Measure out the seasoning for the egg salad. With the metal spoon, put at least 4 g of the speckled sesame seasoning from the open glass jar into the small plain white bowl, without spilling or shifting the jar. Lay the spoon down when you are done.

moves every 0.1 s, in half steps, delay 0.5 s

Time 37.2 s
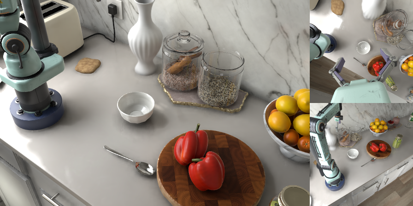C541 R474596474507599514594489531092e406547455

hold
R502506496501504499500
R506514489504512496500
R514532474510526493500
R522554456515540489500
R529578437519558482500
R536598421521572475497
R538612411522580471500
R536618407524584470486
R535620405522584468500
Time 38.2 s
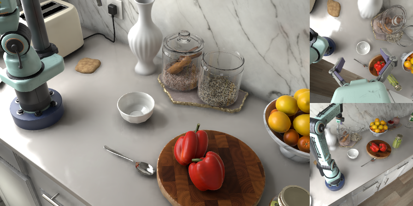C541 R476601470512598518597485517092e404547455

R533620407522584468478
R531620406523584466500
R525618406524584464479
R518616407524584461500
R511614408524584461480
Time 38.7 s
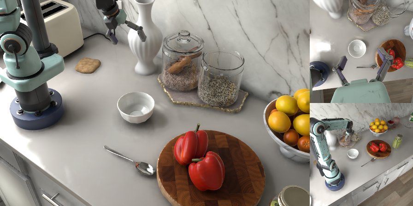C541 R485626451543588518584468456075e407547453

R499610414524584459500
R486606417523582457492
R477586437520568463500
R478556458514548474500
R482532478508530482500
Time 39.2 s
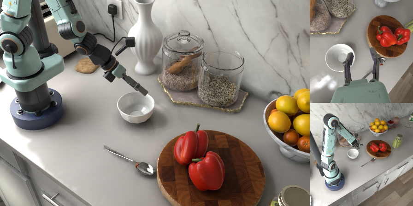C541 R491653430571571495528466410039e435555447

R482528487505522487500e511548441
R482526487506520489500e475544390
R484522485506522489500e467534400
R486516485505520487500e484528444
R485518487503520486500e508532479
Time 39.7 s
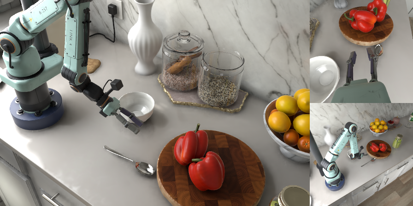C541 R487669417578554468476478405031e458577435

R472528482506530480500e519560477
R456538476510542472500e523594466
R454538477511544474500e518596467
R464530484508534479500e511574476
R481516491503518489500e505540487
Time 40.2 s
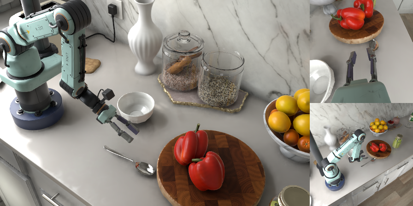C541 R484675413576549458459485410031e456586419

hold
hold
hold
R496504501
R490508504
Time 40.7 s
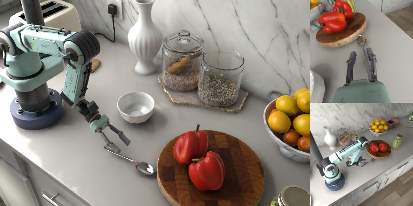C541 R476681409570539441435500424031e459603414

R481516506
R474522510
R474528513
R475528515
R481524512
R487518509
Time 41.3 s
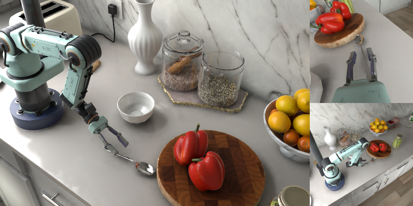C541 R474683409570539440435500424031e460605414

R493510507
R497504503
hold
R500500500501500501491
hold
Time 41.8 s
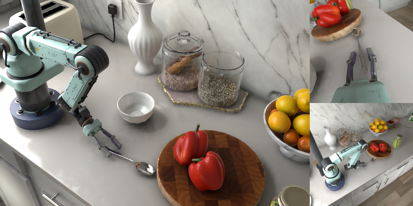C541 R469688412570539440435500424031e463615417

hold
hold
R500502500500500500478
hold
hold
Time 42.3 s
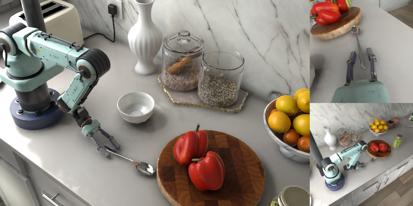C541 R468689412570539440435500424029e463615417

hold
hold
hold
hold
hold
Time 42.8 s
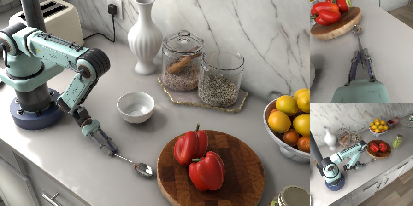C541 R468689413570539440435500424011e463615417

R496492493494496503500
R492482488487490507500
R494468484478482509500
R500462489474476510500
R514460503474470507500
R527462521476468506500
R541468538479464503500e517476542
R549470550480464499500e511476533
R556470560483462496500e511474539
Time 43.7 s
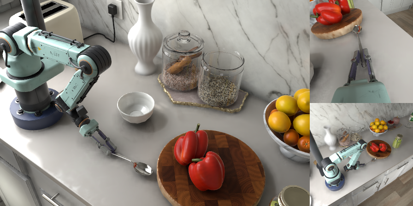C541 R467685411573537443441491419011e465611420

R563466565483462496500
R571458565482462495500
R580450563483464494500
R584438561485468495500
R583430560487474498500
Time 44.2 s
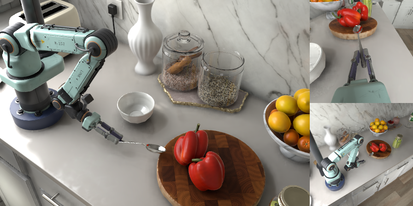C541 R475677417585530458465474410011e468605429

R577422560492480500500
R573418558496484504500
R570414555500488508500
R567410552504490513500
R563408551511492520500
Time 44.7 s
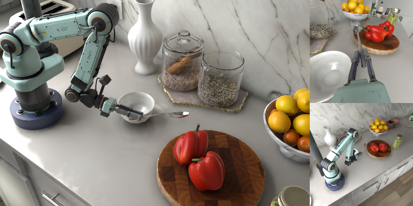C541 R492666432595523480490463408011e467589444

R560408551513490526500
R556414549516490532500
R552426545516488535500
R545438540518490538500
R540450537518490538500
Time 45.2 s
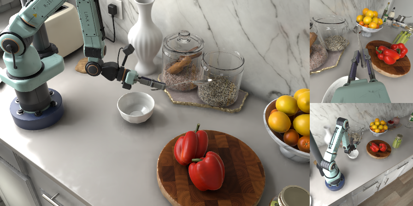C541 R508647445595529490502461408011e448563452

R537460534518490538500
R534468531517490539500
R533476530517490539500
R529484528515492537500
R522492524513492532500
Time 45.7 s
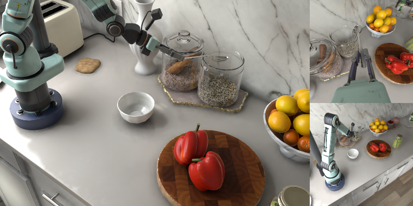C541 R521630456585553502518475405011e431553454

R516496518509494524500
R509498510
hold
R500500500500500503500
hold
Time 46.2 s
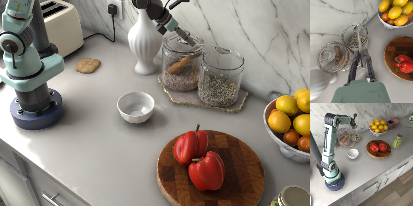C541 R528623463564575516530495405011e436555452

hold
hold
R507504505497500506500
R514508509495500515500
R522514515492498527500
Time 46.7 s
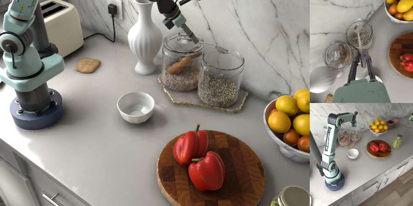C541 R530623465557580519532500405011e439557452

R528520515489498532500
R533528518487498536500e576560514
R536538518486498538500e584576520
R537552520487500536500e588594525
R536564518489500532500
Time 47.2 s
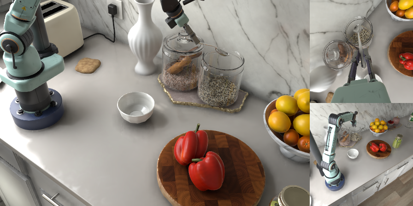C541 R532624466550585517532500405011e443559453

R531566515493500525500
R528560510494500517500
R528546507497500511500
R529534508498500507500
R524528508
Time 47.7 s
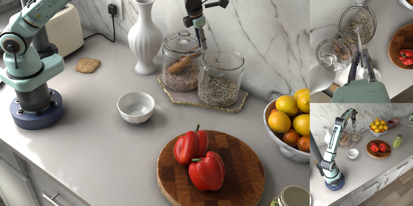C541 R540634470523597508533500406011e461577458

R517528506499500499500
R511528503
R511528503500500497500e504524504
R511528503502500496500e504526504
R513528505503500494500
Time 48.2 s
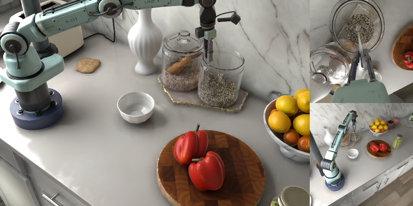C541 R546645472513599505534500406011e472600464

R515524505503500492500
R514518503503500489500
R508506500505500487500
R501496499503500486500
R493486495505502485500
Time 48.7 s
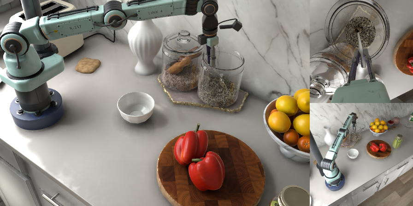C541 R548651473516599505534500406011e473606465

R486478497505500482500e475424455
R480470494506500480500e467422441
R475466493507498478500
R473466492508500476500
R473468492509500475500
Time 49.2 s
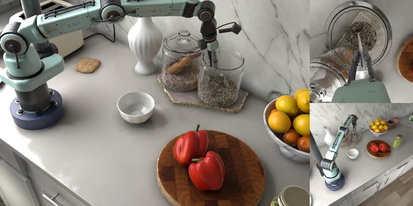C541 R550653473525596509533500406011e471596461

R473476492510500469500
R469486490513498464500
R466494490514498462500
R462496489514500462500
R464496490514500462500
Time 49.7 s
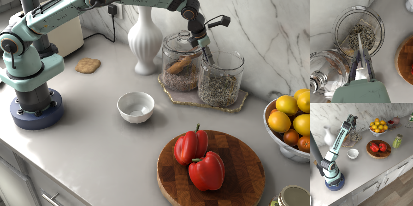C541 R545646472542590514533499406011e462580448

R464496487513500461500
R465498489513500464500
R467496487511500465500
R472484490510500472500
R478468491506500480500
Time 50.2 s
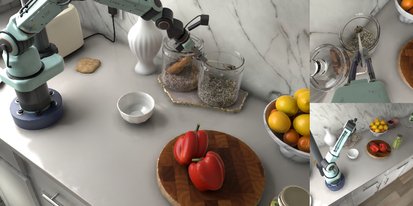C541 R537643469566572523533500406011e452571435

R485462495
R489466497
R494478500
hold
hold
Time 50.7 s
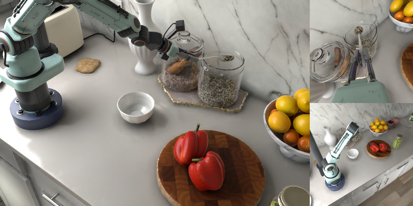C541 R530640467581551528533500406011e446568428

hold
hold
hold
R493496495500498497500
R486494491
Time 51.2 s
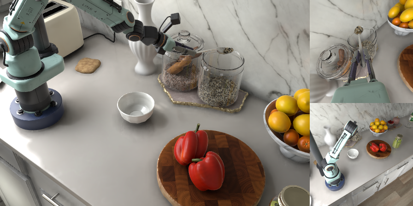C541 R528636466582550529533500406011e442565429

R472490482502496496500
R459490473502494496500
R438492462502490496500
R421498453501486499500
R412508446500484500500
R406518442500482503500
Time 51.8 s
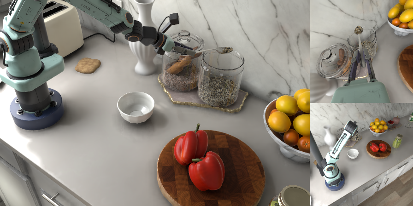C541 R527635465582549529534499406011e440564428

R405530444498482504500
R405538444497482506500
R407546447497482506500
R409550445497480506500
R410552447497480506500
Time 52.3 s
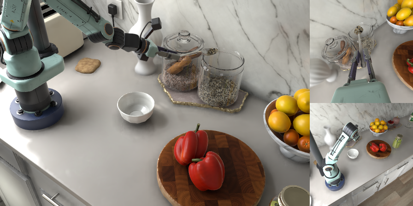C541 R511635455580548537543499410011e428560422

R409554448497480506500
R409554448497480506500
R409554448498480504500
R411552448497480503500
R417548454497482503500
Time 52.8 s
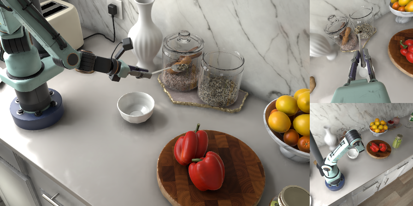C541 R490644442572551547555499417011e417564412

R436532466494486508500
R460516480488490514500
R486496494479494522500
R501484504473498527500
R509478510471500530500
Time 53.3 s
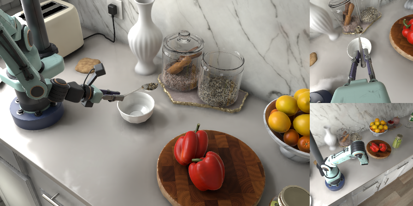C541 R472654431564554555566499425011e410569404

R514478512469500531500
R516478515470500533500
R518476516469500531500
R519478518471500530500
R522478521471500530500
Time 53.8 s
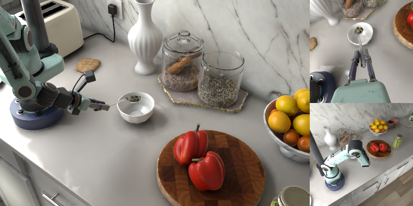C541 R463657427552567552571499430011e409564409

R525478524471500530500
R527478527469500531500
R530478529469500531500
R531478531471500530500
R533478532471500527500
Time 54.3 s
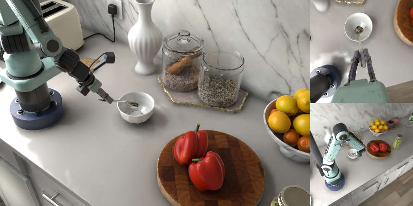C541 R467652431530590531571500430011e415552432

R531482531472500526500
R527486527478500520500
R518490519487502515500
R509494510494502508500
R504498504497500503500
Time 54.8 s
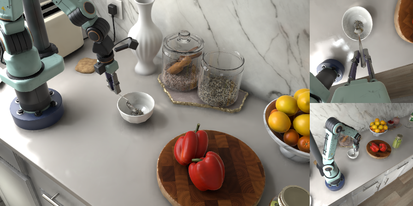C541 R474647437507600507572500430011e421551440

hold
hold
hold
R506492500501502499500
R513482505504502496500
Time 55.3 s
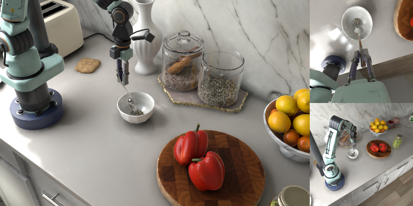C541 R478644442494600494571500430011e428553442

R527462508509504492500
R540448514513506488500
R556432519515510484500
R567426525519512480500
R578426529519512477500
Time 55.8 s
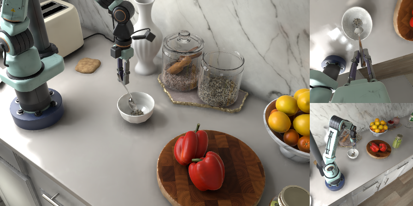C541 R479643442495600494571499429011e428553442

R585432530521514475500
R592440535518514475500
R596448536518514475500
R600458538518514475500
R605466537517516474500
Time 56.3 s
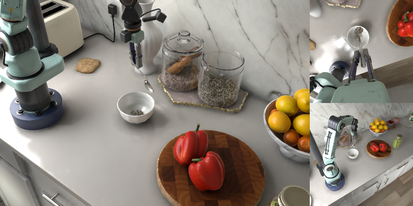C541 R492628447508599507565500424011e425552441

R609482538515516475500
R610500540512516478500
R602526537508514488500
R586546532501512499500
R565564527492506512500
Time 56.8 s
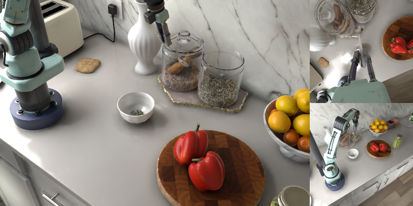C541 R514617456528594519556500417011e434557438

R551576523488502522500
R543584523485500528500
R537586520486500526500
R530576518486500521500
R526564514489500515500
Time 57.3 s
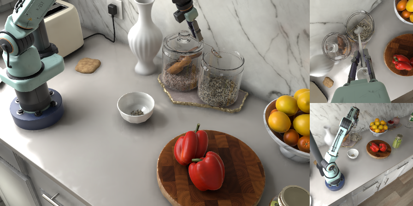C541 R535623464536591520548501412011e452568443

R522550512494500511500
R519540509497500508500
R518532508497500506500
R515528508497500503500
R514538509
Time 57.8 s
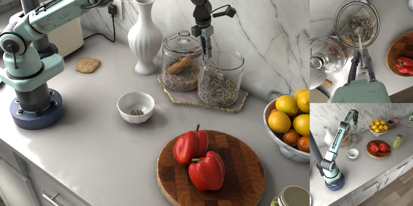C541 R543640468518598510548500412011e468589459

R515548511503500497500
R519554512505500493500e504520499
R518544508505500490500e499496496
R514526503506500489500e495470488
R511518503508502488500
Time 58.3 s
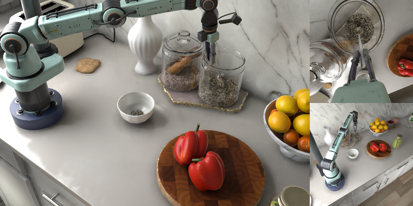C541 R546645470513599507548499412011e473605463

R507510502508502488500
R501500499506500486500
R493488495506500486500
R488476492508500485500
R481468491509500481500
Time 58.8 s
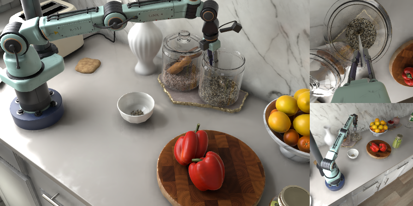C541 R550653472520597511548500412011e473604462

R478466488512500478500
R475464488512500475500
R475466488512500475500
R474476486514500471500
R469486485517498468500
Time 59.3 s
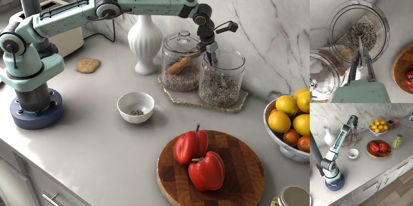C541 R549651471532593517547500412011e468590452

R465492483520498465500
R461494481520498465500
R463498480520500465500
R463500480518500467500
R464502482518500467500
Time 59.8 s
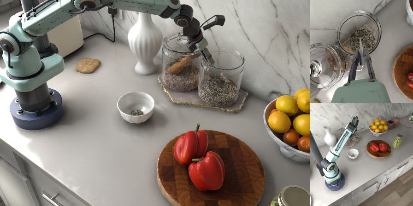C541 R543644468551582527547499412011e458578436

R465498483517500468500
R472482485514500476500
R479466489509500483500
R485460492
R490466495502500496500
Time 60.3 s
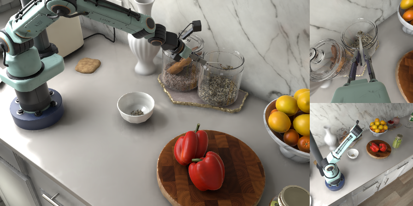C541 R535643464571559538548499412011e449575422

R494480497
hold
R500498500
hold
hold
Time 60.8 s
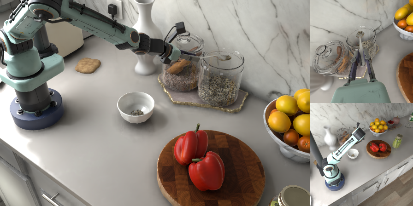C541 R530637462578547542547500412011e442573417

hold
R503496503497502506500
R505492506495504513500
R509486510492506521500
R511484512489508526500
R512484513487510531500
R512484516486510532500
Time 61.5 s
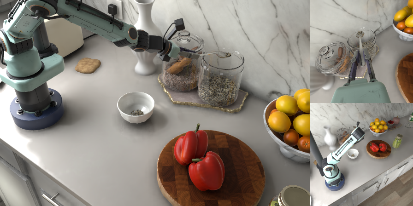C541 R530636462578548541547500412011e442572418

R515486516486510535500
R515488516486510535500
R518492516486510535500
R518496516485510533500
R521498516485508533500
